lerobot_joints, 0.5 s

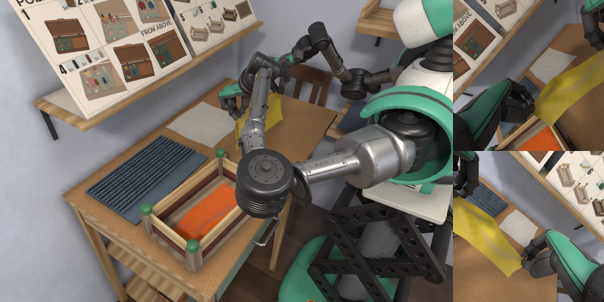R joints 51 21 -38 125 27 -115 47, 446 -66 1057, -1 0 -100, 100 7 -1, 0, tips 18 38 123, 23 51 124, 7 45 125, -10 43 56, -22 42 51. L joints 87 61 -73 125 65 -78 52, 463 148 1060, -1 0 -100, -98 22 1, 0, tips 20 -47 122, 23 -61 124, 5 -45 123, -10 -43 56, -22 -41 51. Torso joints 286. Base. Camera 35 800 1585, 44 -62 -65, -81 -58 0
{"right_j1.pos": 50.5, "right_j2.pos": 21.2, "right_j3.pos": -37.9, "right_j4.pos": 125.0, "right_j5.pos": 26.8, "right_j6.pos": -115.1, "right_j7.pos": 46.8, "right_grip.pos": 0, "right_thumb_x.pos": 17.6, "right_thumb_y.pos": 38.1, "right_thumb_z.pos": 123.2, "right_index_x.pos": 23.5, "right_index_y.pos": 51.0, "right_index_z.pos": 124.2, "right_middle_x.pos": 6.6, "right_middle_y.pos": 45.3, "right_middle_z.pos": 124.5, "right_ring_x.pos": -10.1, "right_ring_y.pos": 43.4, "right_ring_z.pos": 55.7, "right_little_x.pos": -21.7, "right_little_y.pos": 41.5, "right_little_z.pos": 50.6, "left_j1.pos": 87.1, "left_j2.pos": 60.6, "left_j3.pos": -72.6, "left_j4.pos": 125.4, "left_j5.pos": 64.6, "left_j6.pos": -78.2, "left_j7.pos": 52.1, "left_grip.pos": 0, "left_thumb_x.pos": 19.7, "left_thumb_y.pos": -46.9, "left_thumb_z.pos": 121.6, "left_index_x.pos": 23.5, "left_index_y.pos": -61.0, "left_index_z.pos": 124.3, "left_middle_x.pos": 4.9, "left_middle_y.pos": -45.0, "left_middle_z.pos": 122.9, "left_ring_x.pos": -10.3, "left_ring_y.pos": -42.9, "left_ring_z.pos": 55.9, "left_little_x.pos": -21.8, "left_little_y.pos": -41.5, "left_little_z.pos": 51.0, "t1.pos": 285.7, "forward.pos": 0.0, "left.pos": 0.0, "turn_left.pos": 0.0}

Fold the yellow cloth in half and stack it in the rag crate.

{"right_j1.pos": 58.7, "right_j2.pos": 12.7, "right_j3.pos": -48.5, "right_j4.pos": 115.1, "right_j5.pos": 25.1, "right_j6.pos": -113.7, "right_j7.pos": 54.4, "right_grip.pos": 0, "right_thumb_x.pos": 17.4, "right_thumb_y.pos": 55.3, "right_thumb_z.pos": 116.5, "right_index_x.pos": 22.0, "right_index_y.pos": 44.5, "right_index_z.pos": 121.5, "right_middle_x.pos": 4.8, "right_middle_y.pos": 37.2, "right_middle_z.pos": 119.3, "right_ring_x.pos": -10.1, "right_ring_y.pos": 43.0, "right_ring_z.pos": 55.7, "right_little_x.pos": -21.3, "right_little_y.pos": 41.3, "right_little_z.pos": 51.0, "left_j1.pos": 85.2, "left_j2.pos": 71.8, "left_j3.pos": -70.6, "left_j4.pos": 123.2, "left_j5.pos": 70.2, "left_j6.pos": -72.0, "left_j7.pos": 40.2, "left_grip.pos": 0, "left_thumb_x.pos": 18.0, "left_thumb_y.pos": -59.2, "left_thumb_z.pos": 115.4, "left_index_x.pos": 22.7, "left_index_y.pos": -54.7, "left_index_z.pos": 122.3, "left_middle_x.pos": 5.5, "left_middle_y.pos": -40.7, "left_middle_z.pos": 119.8, "left_ring_x.pos": -10.5, "left_ring_y.pos": -42.6, "left_ring_z.pos": 55.9, "left_little_x.pos": -21.1, "left_little_y.pos": -40.7, "left_little_z.pos": 51.7, "t1.pos": 286.1, "forward.pos": -0.1, "left.pos": 0.1, "turn_left.pos": 0.0}
